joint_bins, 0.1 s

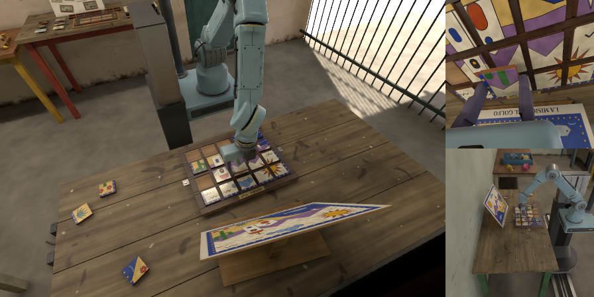R joints 85 41 -18 108 10 41 -33, -8 -491 69, 0 0 -100, 100 -5 0, 51. Torso joints 530. Base. Camera -226 -899 656, 22 63 -75, 93 -37 -4

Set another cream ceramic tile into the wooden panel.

139 130 129 126 126 128 117 165 128 128 128 128
